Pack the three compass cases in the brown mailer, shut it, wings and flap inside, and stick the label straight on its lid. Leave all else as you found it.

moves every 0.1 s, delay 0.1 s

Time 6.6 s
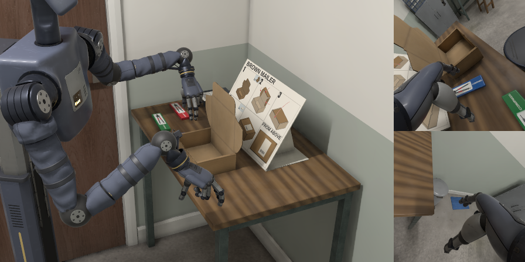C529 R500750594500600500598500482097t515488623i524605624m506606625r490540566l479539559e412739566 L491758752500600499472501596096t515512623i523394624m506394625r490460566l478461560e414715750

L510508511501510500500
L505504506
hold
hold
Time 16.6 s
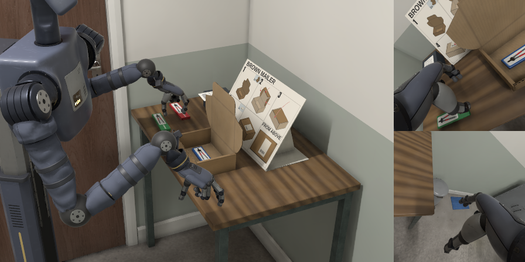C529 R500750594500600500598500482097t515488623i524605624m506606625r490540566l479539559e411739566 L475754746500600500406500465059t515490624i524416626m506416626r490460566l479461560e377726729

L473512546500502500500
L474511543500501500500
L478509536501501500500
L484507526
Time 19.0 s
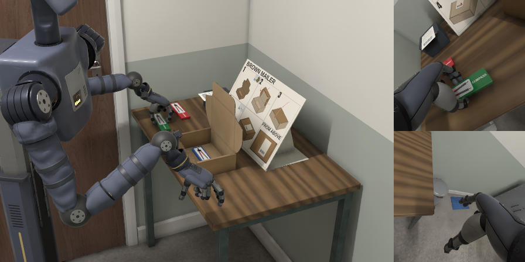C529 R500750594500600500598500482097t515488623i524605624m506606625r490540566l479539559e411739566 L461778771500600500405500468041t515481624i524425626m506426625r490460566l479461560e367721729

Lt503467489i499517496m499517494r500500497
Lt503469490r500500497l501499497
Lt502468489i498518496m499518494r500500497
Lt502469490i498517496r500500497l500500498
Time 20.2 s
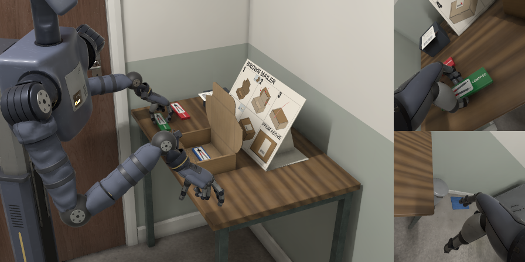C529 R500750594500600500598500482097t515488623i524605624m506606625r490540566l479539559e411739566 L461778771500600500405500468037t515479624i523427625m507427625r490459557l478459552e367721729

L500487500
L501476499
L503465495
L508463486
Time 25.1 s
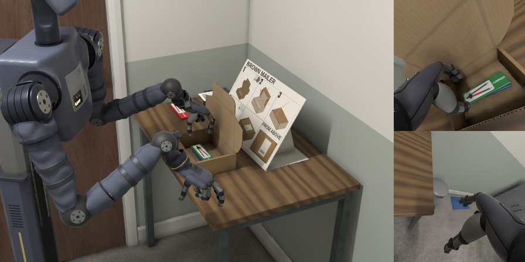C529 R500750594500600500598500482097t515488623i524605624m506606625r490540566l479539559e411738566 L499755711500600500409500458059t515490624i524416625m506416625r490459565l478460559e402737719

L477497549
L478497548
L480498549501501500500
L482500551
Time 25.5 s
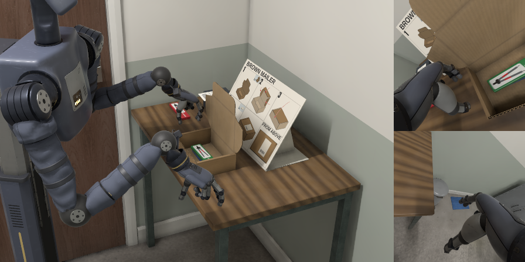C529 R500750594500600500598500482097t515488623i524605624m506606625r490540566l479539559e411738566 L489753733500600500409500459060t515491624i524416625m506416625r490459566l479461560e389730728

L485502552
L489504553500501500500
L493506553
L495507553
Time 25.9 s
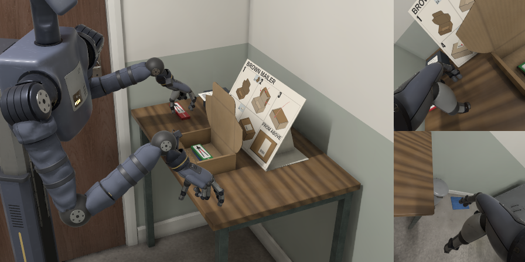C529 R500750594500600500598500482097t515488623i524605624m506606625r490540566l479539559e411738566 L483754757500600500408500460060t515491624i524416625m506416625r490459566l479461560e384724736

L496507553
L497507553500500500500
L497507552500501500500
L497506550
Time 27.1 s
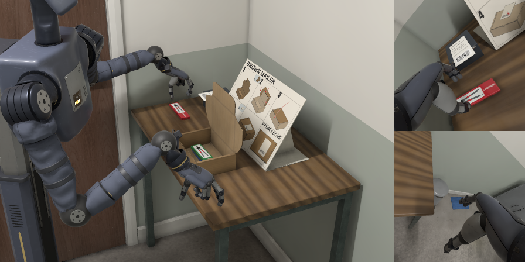C529 R500750594500600500598500482097t515488623i524605624m506606625r490540566l479539559e411738566 L482760797500600500408500462060t515491624i524416625m506416625r490459566l479461560e391715748

L498513499
L497527499500501500500
L498532499
L499531499t500495500i500504500m500504500
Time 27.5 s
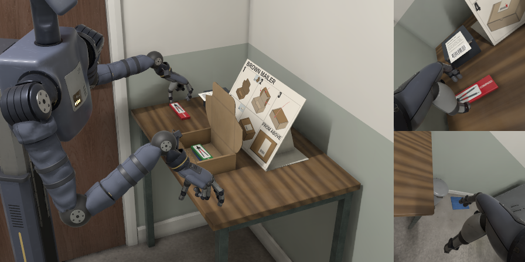C529 R500750594500600500598500482097t515488623i524605624m506606625r490540566l479539559e411738566 L481769797500600500407500462060t515491624i524416625m506416625r490459566l479461560e392718746

L499526500t500488500i500512500m500512500
L499520500t500488500i500512500m500512500
L499511499t500495500i500502500m500502500
Lt501486497i499505499m500505498r500500498l500500498
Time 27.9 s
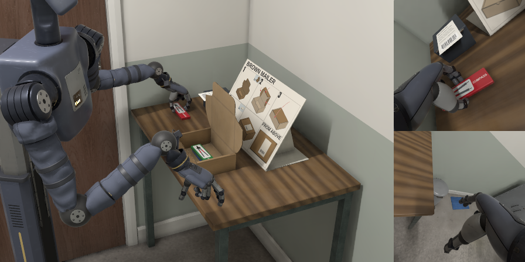C529 R500750594500600500598500482097t515488623i524605624m506606625r490540566l479539559e411738566 L481778797500600500407500462040t515481624i524426626m506426626r490459566l479461560e394720744

L500500500t502474493i499512497m499511496r500500497
Lt503468489i499517496m499516494r500500497l501500497
Lt503470490r500500497
Lt503468489i498519495m500518494r500500497l501499497
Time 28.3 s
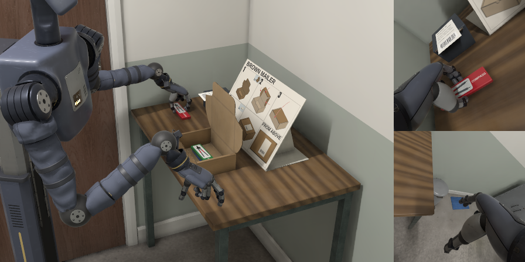C529 R500750594500600500598500482097t515488623i524605624m506606625r490540566l479539559e411738566 L481778797500600500407500462036t515477624i524426625m506426625r490459562l479461556e394720744

L500498500t503471491i498518496m500517495r500500497
L500490500t502473492i498516497m499516496r500500497l500500498
L500480499t502476493i499513497m499512496r500499497l500500498
L500468495t502480495i499511498m499510497l500500498
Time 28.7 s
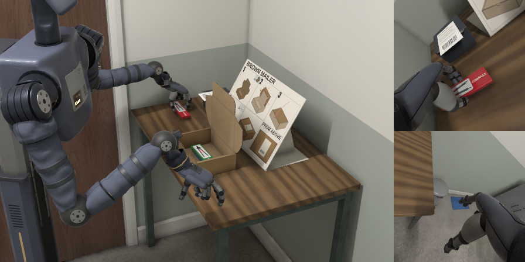C529 R500750594500600500598500482097t515488623i524605624m506606625r490540566l479539559e411738566 L481775797500600500407500462036t515478624i523427625m506427625r490460559l479460554e393720744

L500462488t501484496i499509498m500508497r499499498l500499498
L502468472t501486497i499507498m500507498r499499498
L503478456t501487498i499507499l500499499
L504484449t501484497i500509499m500508498r500499499l500499499
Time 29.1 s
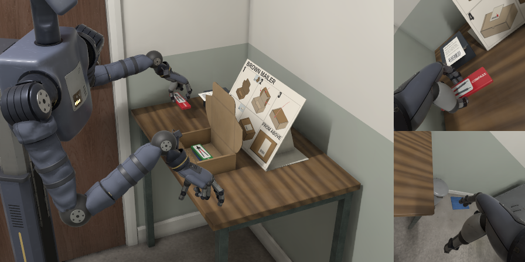C529 R500750594500600500598500482097t515488623i524605624m506606625r490540566l479539559e411738566 L481761785500600500407500462037t515479624i523427625m506427625r490458556l478459551e387719743

L505486447t502479495i499511498m500510497
L504487447r500499500
L504487448t502480495i499510498
L505487448t501481495i499509498
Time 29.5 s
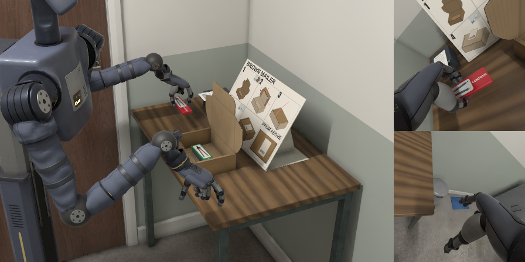C529 R500750594500600500598500482097t515488623i524605624m506606625r490540566l479539559e411738566 L483755764500600500407500462037t515479624i523427625m507427625r490457556l478459551e384722738

L507489448m499509498
L510492448t501482496
L513496448t502481496
L516499448
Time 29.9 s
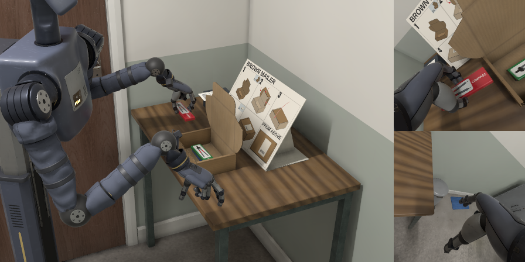C529 R500750594500600500598500482097t515488623i524605624m506606625r490540566l479539559e411738566 L486751741500600500407500462037t515479624i523427625m506427625r490457556l478459551e386727733

L518502449
L519504449
L519505450
L519504450
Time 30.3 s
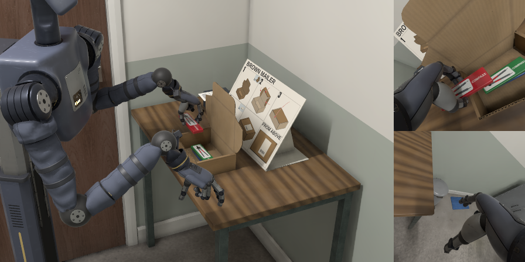C529 R500750594500600500598500482097t515488623i524605624m506606625r490540566l479539559e411738567 L493752718500600500407500462037t515479624i523427625m506427625r490457556l478459551e396733726

L518504453
L515503461
L511502471t501482496
L506501485
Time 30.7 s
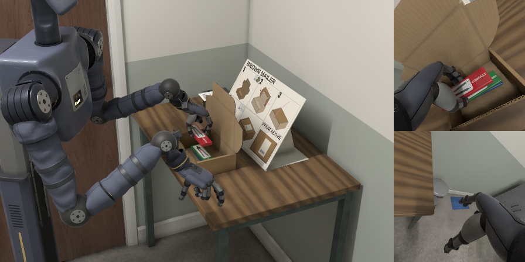C529 R500750594500600500598500482097t515488623i524605624m506606625r490540566l479539559e411738566 L500754700500600500407500462037t515479624i523427625m506427625r490457556l478459551e407738716

L502500496
hold
hold
L505509502
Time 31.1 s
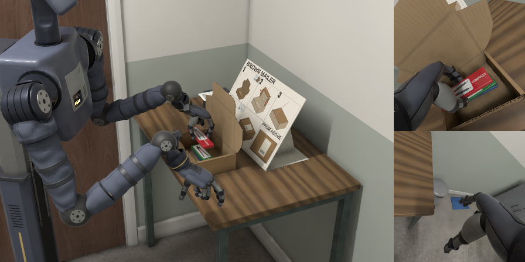C529 R500750594500600500598500482097t515488623i524605624m506606625r490540566l479539559e411738566 L501754697500600500407500462037t515479624i523427625m506427625r490457556l478459551e410739713

L510520503500499500500
L508527503
L502529501
L499525500
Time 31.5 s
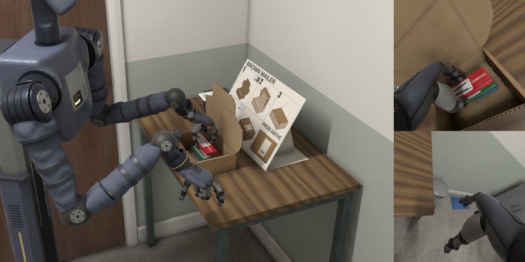C529 R500750594500600500598500482097t515488623i524605624m506606625r490540566l479539559e411738566 L505763698499600500408499461037t515479624i523427625m506427625r490457556l478459551e409739712

L499518500
L500510500
L500504500t500486497i500507499m500506498
L500502500t500495499i500502499m500502499
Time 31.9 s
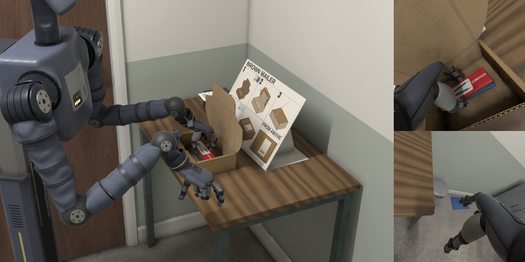C529 R500750594500600500598500482097t515488623i524605624m506606625r490540566l479539559e411738566 L504770698500600500408500461037t515479624i523427625m506427625r490457556l478459551e406740712

Lt500501500i500499500m500499500
Lt500502500i500498500m500498500
Lt500503500i500497500m500497500
L500500500t500504500i500496500m500496500
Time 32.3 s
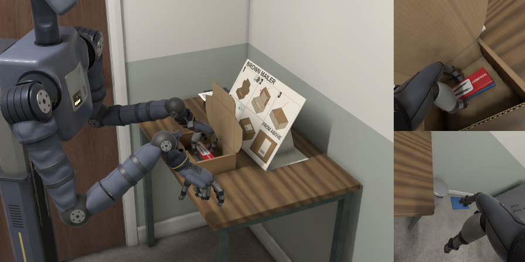C529 R500750594500600500598500482097t515488623i524605624m506606625r490540566l479539559e411738566 L504771698500600500408500461042t514482624i524425625m506424625r490457556l478459551e406740711

Lt501506500i500494500m500494500r500501502l500500503
Lr500502506l500501503
Lr500501504l501502506
R501493500500499499500t500508501i500489501m500492500e504498495 L499493500t500502500i500498500m500498500l500501504
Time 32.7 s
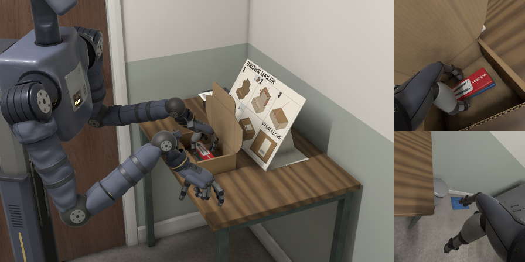C529 R500750594500600500598500482097t515488623i524605624m506606625r490540566l479539559e411738566 L504771698500600500408500461053t515487624i524419625m506419625r490459560l478459554e406740711

R503482500500497498500t500512501i500485501m500488500e512494487 L499480500i500499500m500499500r500500502
R505470500500496497500t500513501i500487500m500488500e521488477 L501467498500501500500l500500502
R506461501500494496500t500512500i500489500m500488500e528481468 L502458495499503499500r500500502
R507455500500493495500t500513500i500488500m500488500e530478471 L502455489497506498500t500491500i500508500m500508500r500501504l501501502
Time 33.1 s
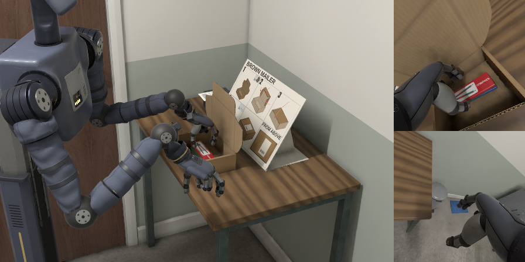C529 R502740594504600500599496487076t515501624i524589625m506593625r490540566l479539559e416736561 L504760698500600500407500463056t515488624i524418625m506418625r490459563l478460558e408739712

R507453500500493495500t500512500i500488500m500488500e527481485 L503457480494511498500t500488500i500512500m500512500
R507453501500493495500t500512500i500488500m500488500e525484495 L504460475492514497500t500488500i500512500m500512500
R507453501500493495500t500510500i500489500m500488500 L504461474491515496500t500497500i500502500m500502500
R507453501500493495500t500509500i500495500m500489500 L505462473491516496500t501486497i499506499m500506498r500500498l500499498
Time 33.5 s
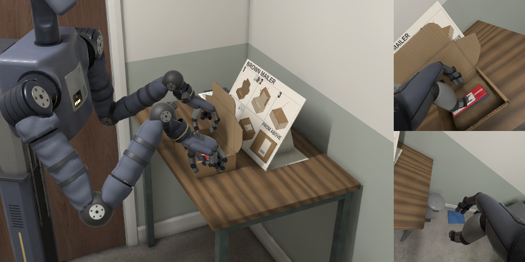C529 R505720594512599500599488498045t515517624i524574626m506577625r490540566l479539559e429727553 L506742688504599490402502479032t515477624i524430625m506430625r490460566l479461559e417738713

R508454501500493495500t500504500i500497500m500495500 L505462472491516496500t500499500i500501500m500501500r500499500l501500500
R507461501500494495500t500503500m500497500e522477489 L505462472492515496500t501490497i500507498m500507498r500500499l500500499
R505470500500495496500i500498500e517478485 L505462473492515496500t499504501i501500500m500500501r500500501l500500501
R503480499t501511498i499494499m500494498r500500498l500500499e511486493 L504467477492513497500t500493499i500503500m500503499r500500499l500500499
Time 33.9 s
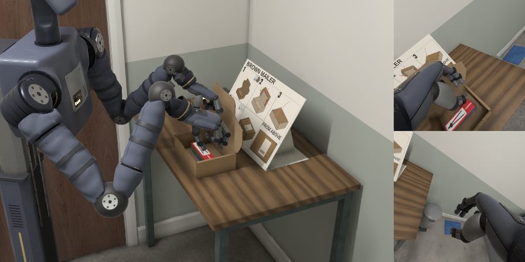C529 R508701595520598501598480508032t515523625i524569626m506569625r490540566l479539559e439718551 L508725675506597476400506502019t516469623i523435624m506434624r490460565l479461559e428737712

R501491500501499499500t500503499i500498499m500498499r499500500l501500500 L503475482494510498500t499505502i500498501m500498501r500500501l500500501
R500498501t500499500i500501500m500501500r500500501l500500501 L502484489496507498500
Rr500500501l500500501 L500493495
hold
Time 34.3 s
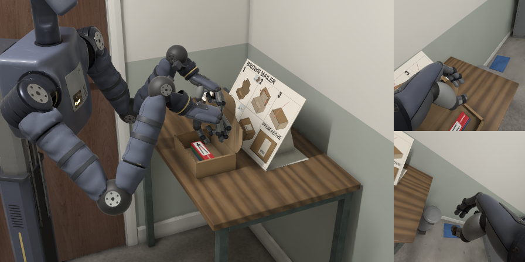C529 R509697595521598502597479509027t515526624i523567625m506567625r490540566l479539560e442715549 L509715668505595468402510515025t515473624i524433625m506433625r490460566l478461559e437734709

hold
hold
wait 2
B499500507
B496500520
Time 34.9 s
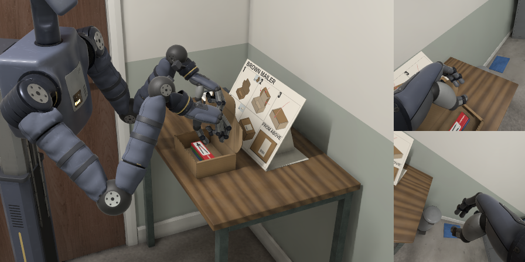C529 R509697595521598502597479509028t515525624i523568625m506568625r490540566l479539560e442715549 L509715668505595468402511515026t515473625i524433625m506433625r490460566l478461560e437734709

L500500501 B493500534
L499499503 B491500547
R499499503 L498499503 B490499558
B488499566
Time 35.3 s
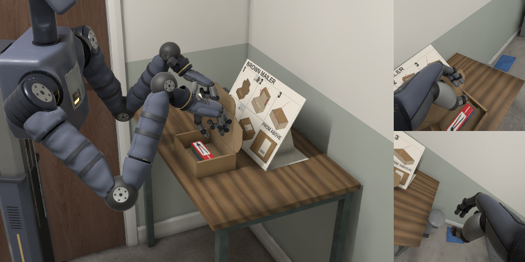C529 R510697607521598504596479518028t515525624i523568625m506568625r490540566l479539560e447715555 L503715680508595469401510506026t515473625i524433625m506433625r490460566l478461560e428734715

R500500501 B487499570
B487499572
L499499500 B487499572
B487499569
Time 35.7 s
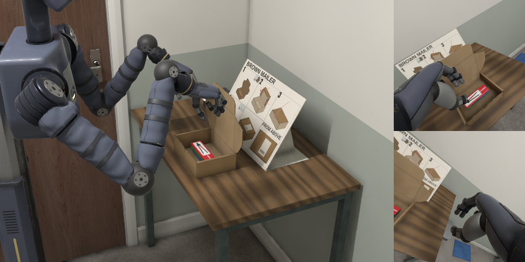C529 R507697636519598508590479538028t515525624i523568625m506568625r490540566l479539560e457715572 L485715706514595471402510485026t515473625i524433625m506433625r490460566l478461560e404734724

L500500500 B488499563
B490499554
B492500542
R501500498 B494500529
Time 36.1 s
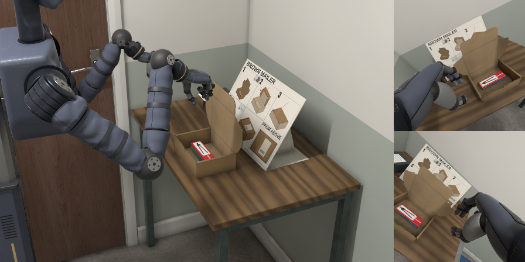C529 R498697664517598512580479556028t515525624i523568625m506568625r490540566l479539560e463715592 L462715728520595475407511465026t515473625i524433625m506433625r490460566l478461560e378734727

L502500498 B497500515
R501500498 L502500498
hold
hold
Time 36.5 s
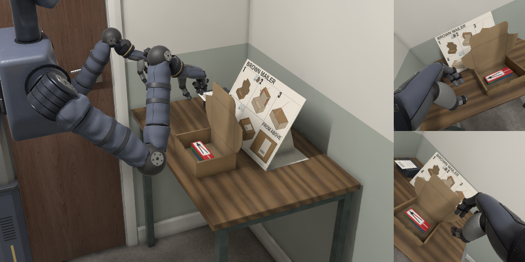C529 R496697668517598513578479559028t515525624i523568625m506568625r490540566l479539560e463715594 L457715731521595476409511461026t515474625i524433625m506433625r490460566l478461560e375734727

hold
R499500500
hold
hold
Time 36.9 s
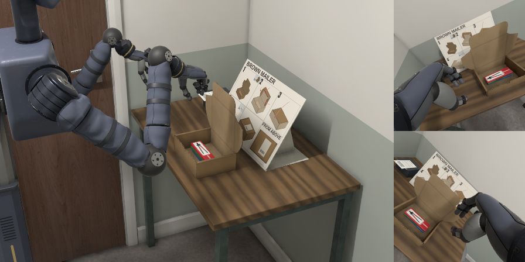C529 R496697668517598513578479559028t515525624i523568625m506568625r490540566l479539560e463715594 L457715730521595476408511461026t515474625i524433625m506433625r490460566l478461560e375734727

hold
R500502500 L500502500
R500507500e500507500 L500507500e500507500
R500514500e501515501 L500514500e501515500
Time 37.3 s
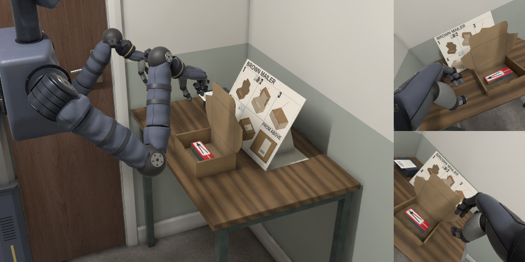C529 R496698668517598513578479559028t515525624i523568625m506568625r490540566l479539560e463715593 L458716730521595476408511461026t515474625i524433625m506433625r490460566l478461560e375734727

R500520500e500520500 L500520500e500520500
R500525500e498523498 L500525500e496522498
R500525500e498523498 L500525500e496522498
R499521500e500521500 L500521500e500521500
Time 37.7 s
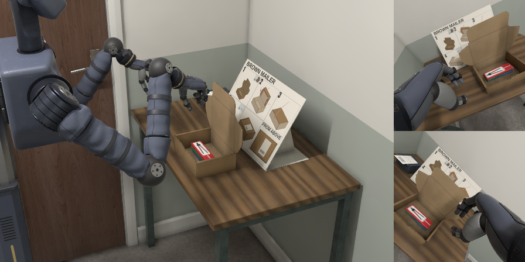C529 R496708668517598513578479559028t515525624i523568625m506568625r490540566l479539560e463723593 L458726730521595475408510461026t515474625i524433625m506433625r490460566l478461560e374742727

R500520500e500521500 L500520500e501521500
R500521500e500521500 L500521500e500521500
R500521500e500521500 L500521500e500521500
R500520500e500521500 L499520500e500521500
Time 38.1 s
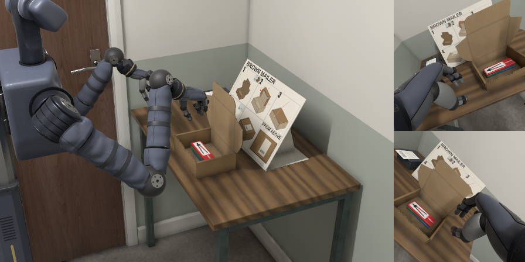C529 R496719668517598513578479559028t515525624i523568625m506568625r490540566l479539560e462735593 L458736730521595475408510461026t515474625i524433625m506433625r490460566l478461560e374754727

R500519500e500520500 L499519500e500520500
R500517500e501518501 L500517499e502519501
R500512500e503515503 L500512499e505517503
R500505500 L500505500e504509503
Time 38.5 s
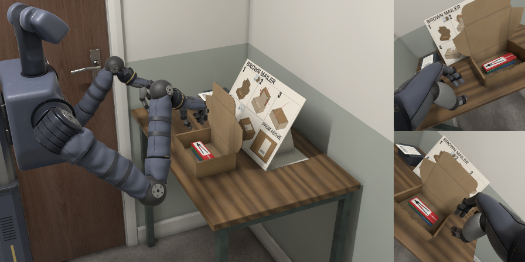C529 R496726668517598513578479559028t515525624i523568625m506568625r490540566l479539560e463742593 L457743730521595475408510461026t515474625i524433625m506433625r490460566l478461560e374761727

hold
hold
R499501499
hold
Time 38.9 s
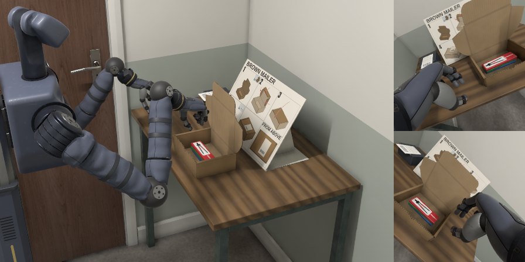C529 R496726668517598513578479559028t515525624i523568625m506568625r490540566l479539560e463744594 L457743730521595476408511461026t515474625i524433625m506433625r490460566l478461560e375763728

R501500502 L502500501
R501496513500503500500e505492511 L510495506497500499500
R502491526500507500500e514480518 L519489512494500499500
R504488539500509500500e521466524 L528485518491501498500
